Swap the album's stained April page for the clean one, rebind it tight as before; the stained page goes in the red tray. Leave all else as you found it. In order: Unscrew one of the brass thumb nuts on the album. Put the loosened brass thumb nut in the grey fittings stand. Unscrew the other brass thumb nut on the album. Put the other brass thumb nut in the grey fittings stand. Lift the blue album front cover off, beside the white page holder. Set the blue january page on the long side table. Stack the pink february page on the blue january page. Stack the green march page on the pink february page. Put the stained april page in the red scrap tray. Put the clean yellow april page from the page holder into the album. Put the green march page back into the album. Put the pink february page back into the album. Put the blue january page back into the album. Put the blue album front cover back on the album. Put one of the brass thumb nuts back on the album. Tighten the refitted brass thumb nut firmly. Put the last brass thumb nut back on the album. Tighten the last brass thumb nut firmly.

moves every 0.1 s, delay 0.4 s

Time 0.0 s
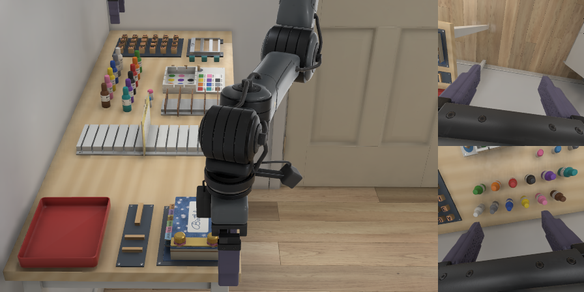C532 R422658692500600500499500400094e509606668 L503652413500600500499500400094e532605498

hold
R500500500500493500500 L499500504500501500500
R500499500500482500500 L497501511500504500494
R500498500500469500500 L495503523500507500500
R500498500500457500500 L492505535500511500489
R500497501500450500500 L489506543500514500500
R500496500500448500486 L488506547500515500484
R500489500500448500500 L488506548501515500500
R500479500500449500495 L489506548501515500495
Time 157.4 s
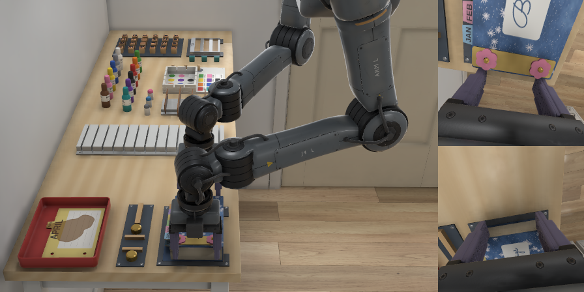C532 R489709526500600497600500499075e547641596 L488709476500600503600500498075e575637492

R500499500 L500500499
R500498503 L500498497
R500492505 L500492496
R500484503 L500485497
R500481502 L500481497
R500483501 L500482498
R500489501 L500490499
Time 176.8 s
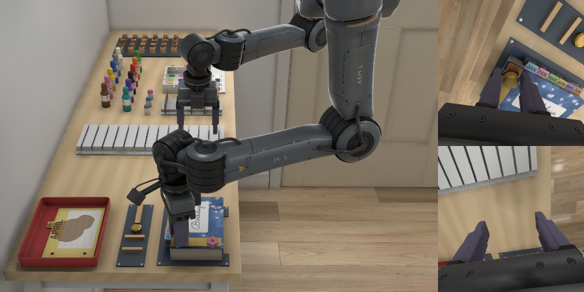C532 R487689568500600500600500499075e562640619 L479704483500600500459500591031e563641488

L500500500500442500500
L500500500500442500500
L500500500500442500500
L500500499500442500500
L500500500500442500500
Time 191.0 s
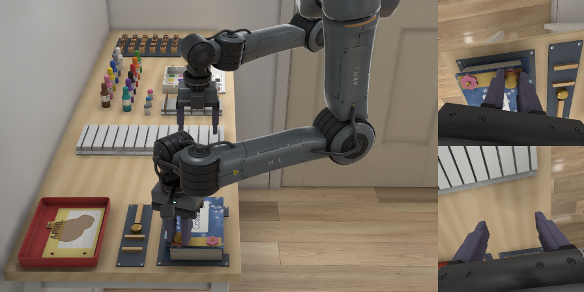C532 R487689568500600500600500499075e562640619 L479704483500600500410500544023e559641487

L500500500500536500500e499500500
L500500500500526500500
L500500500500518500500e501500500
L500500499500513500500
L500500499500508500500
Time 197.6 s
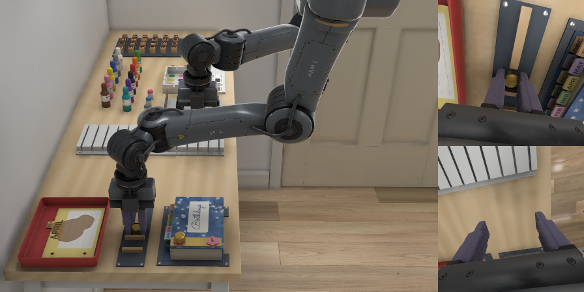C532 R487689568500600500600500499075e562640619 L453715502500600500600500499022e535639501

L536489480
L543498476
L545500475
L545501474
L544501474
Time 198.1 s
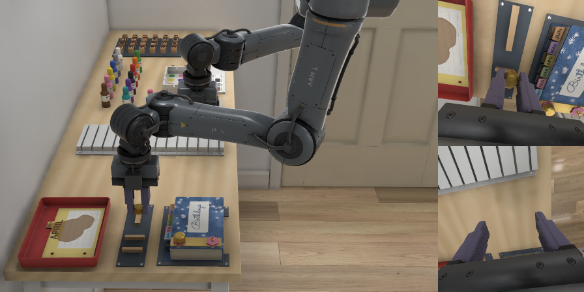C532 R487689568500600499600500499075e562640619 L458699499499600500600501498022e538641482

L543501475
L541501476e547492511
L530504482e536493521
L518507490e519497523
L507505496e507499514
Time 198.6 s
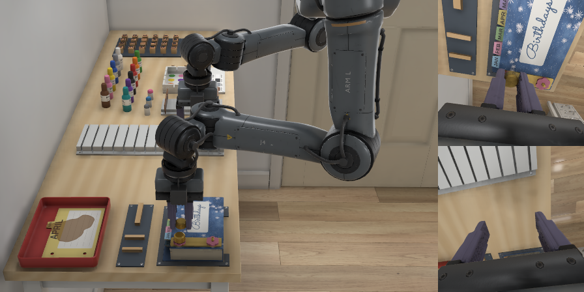C532 R487689568500600499600500499075e562640619 L482698486499600500600501499022e562640472

Le501500503
L500501499
hold
L499500502
L500500505
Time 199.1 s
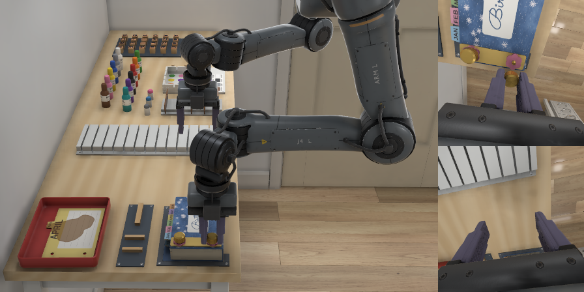C532 R487689568500600500600500499075e562640619 L496700477499600500600501499022e578637481

L501501509
L501501512
L500501511
L499503507
L500505503
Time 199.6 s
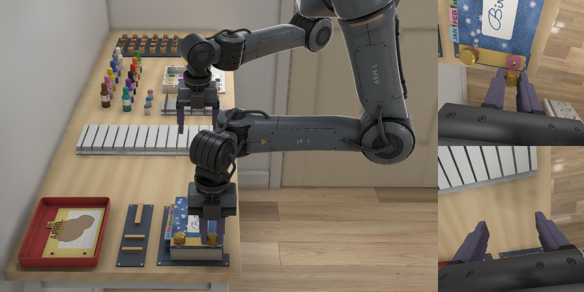C532 R487689568500600500600500499075e562640619 L496700478500600500600500499022e577637481

L500505501
L500505499
L500503500
hold
L500501500
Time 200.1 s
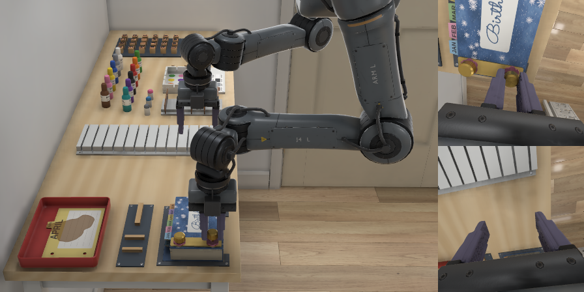C532 R487689568500600500600500499075e562640619 L497702483500600500600500499022e577637482

hold
L500501500500504500500
L500501500500525500500
L500502500500547500500
L500502500500557500500
L500502500500559500500
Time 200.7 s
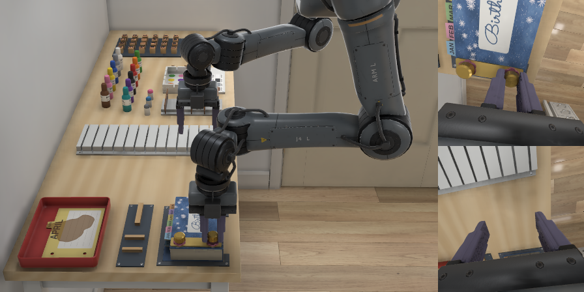C532 R487689568500600500600500499075e562640619 L497703482500600500600500499022e577637485

L500502500500559500500
L500502500500559500500
L500502500500560500500
L500502499500560500500
L500502499500559500500
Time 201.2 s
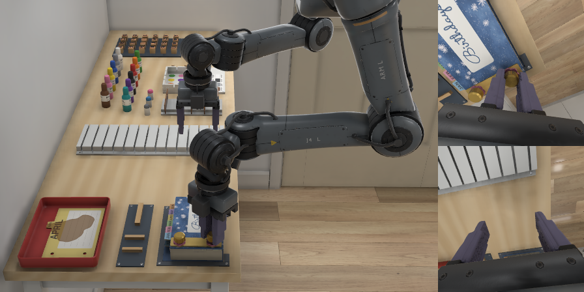C532 R487689568500600500600500499075e562640619 L497703482500600500568500426022e582635485

L500502499500559500500
L500502499500559500500
L500502499500559500500
L500502499500559500500
L500502499500560500500
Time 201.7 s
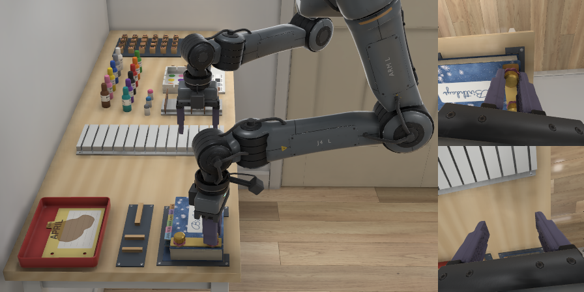C532 R487689568500600500600500499075e562640619 L497703483500600500463500407022e586633485

L499502499500560500500
L499502499500559500500
L499502499500559501500
L499502499500559501500
L499502499500559500500
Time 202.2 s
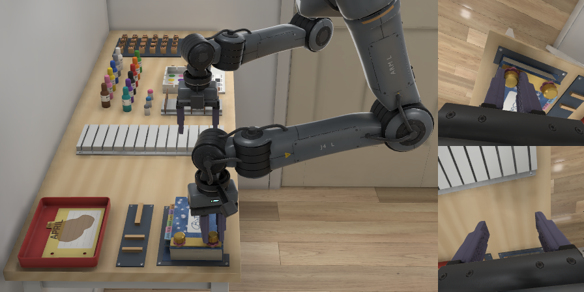C532 R487689568500600500600500499075e562640619 L497703483500600500400500494022e585634487

L499502499500559500500e491505496
L499502499500559501500
L499502499500555501500
L499502499500534500500
L499501500500513500500
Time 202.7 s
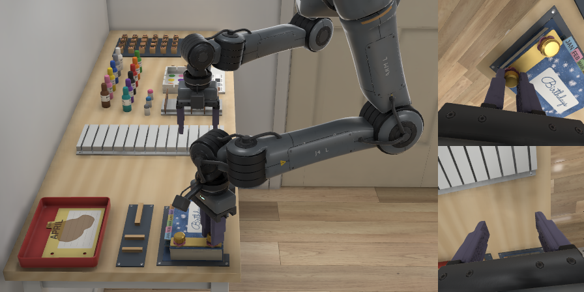C532 R487689568500600500600500499075e562640619 L497703483500600500451500587022e580636487

hold
hold
L499502500500500500510
L499502500500500500509
hold
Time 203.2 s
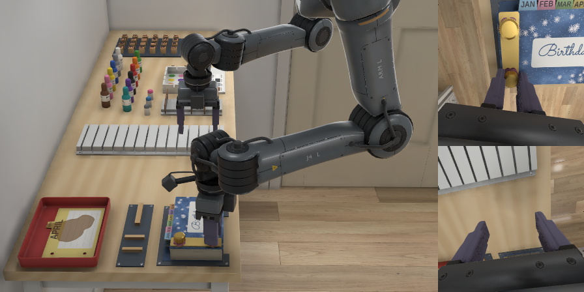C532 R487689568500600500600500499075e562640619 L497703483500600500524500597022e576637486

hold
hold
L499501499
L500500499500496500500
L500499500500475500500
L500499500500453500500
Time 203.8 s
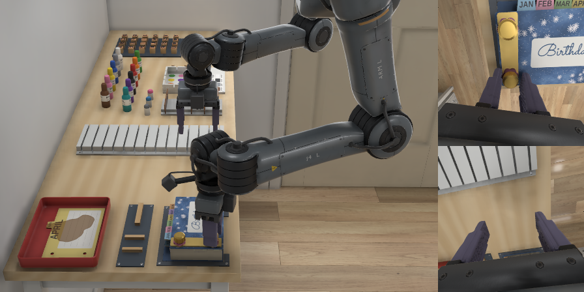C532 R487689568500600500600500499075e562640619 L497704483500600500525500597031e576637486

L501500500500443500500
L500500500500441500500
L500500500500442500500
L500500500499442500500
L500500499499442500500
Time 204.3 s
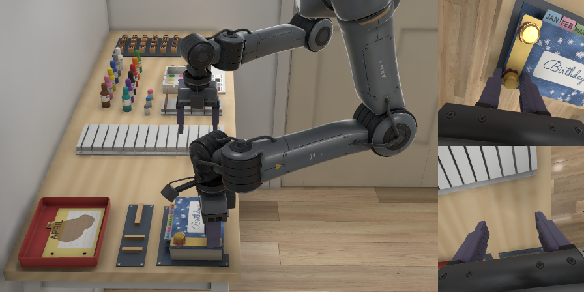C532 R487689568500600500600500499075e562640619 L496704482500600500476500597031e578637487

L500499500500442500500
L500500501500443500500
L500500500500442500500
L500500499500442500500
L500500500500442500500
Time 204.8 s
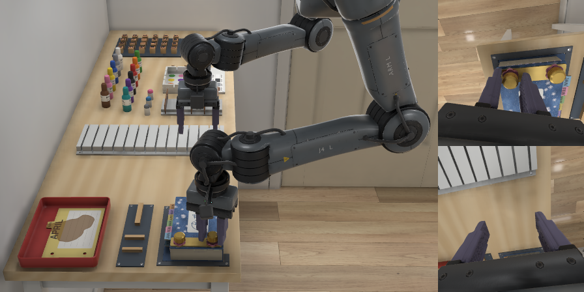C532 R487689568500600499600500499075e562640619 L497704482500600500402500520031e584634487

L500500500499442500500
L500500499499442500500
L500500499500442500500
L499500500501442500500
L499500501500442500500
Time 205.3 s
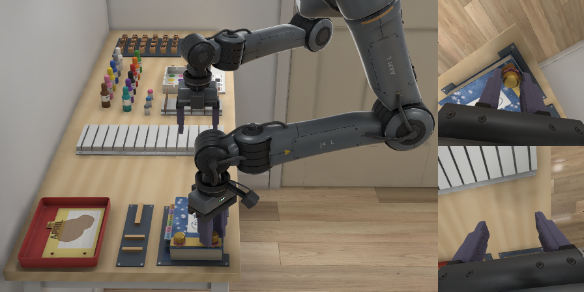C532 R487689568500600500600500499075e562640619 L497704483500600501440500420031e586633487

L500500500500442499500
L500500499500442499500
L500500500500442500500e487506498
L501500500500442500500
L500499500500442500500
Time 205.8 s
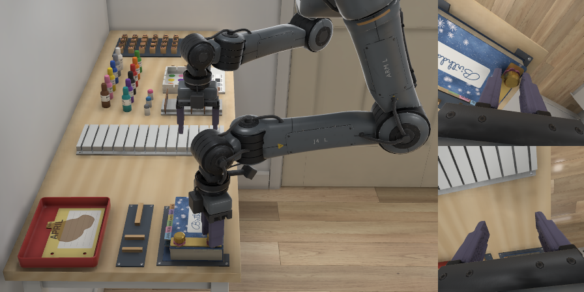C532 R487689568500600500600500499075e562640619 L496704483500600500545500411031e584634486

L500500500500442499500
L500500499500442499500e493502497
L500500500500442499500e499500498
L501501499500442499500e501499499
L500500500500442500500e500500500
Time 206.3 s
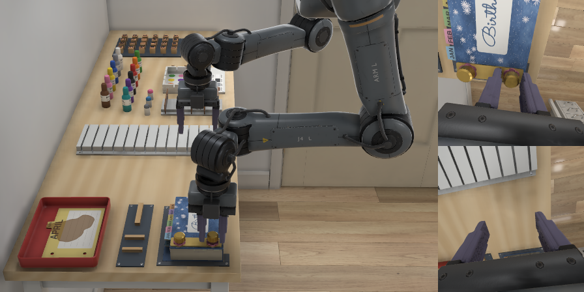C532 R487689568500600500600500499075e562640619 L497703482499600500600501502031e578637486

L500500500500441500500e500500500
L500500500500441500500e500500499
L500500500500442500500e500500499
L500500500500442500500e499500499
L500500500500445500469e497500500
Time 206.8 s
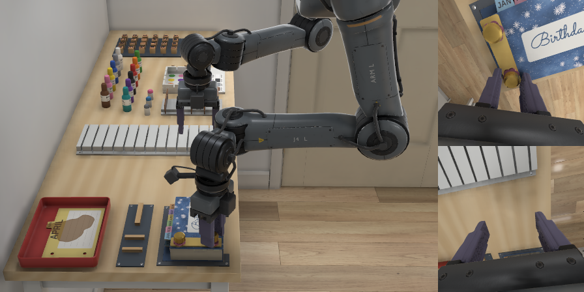C532 R487689568500600500600500499075e562640619 L497703482500600500541500591031e576637485

L500500500500466500500
L500500501500489500500
hold
L500500500
hold
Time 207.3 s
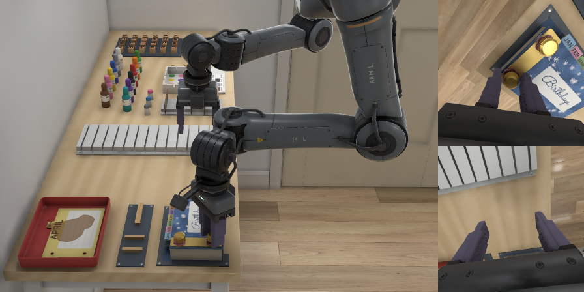C532 R487689568500600500600500499075e562641619 L497703482500600500442500581031e576638485

L500500500500504500500
L500500500500525500500
L500500500500548500500
L500500500500557500500
L500500500499558500500
L500500499499559500500
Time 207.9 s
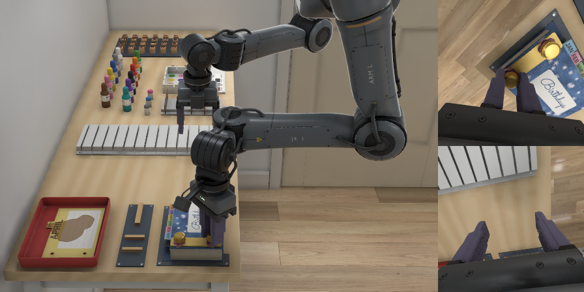C532 R487689568500600500600500499075e562641619 L497703482500600500440499580023e575638486

L500500499500559500500
L500500499500558500500
L500500499500558501500
L500500499500559501500
L500500499500559500500
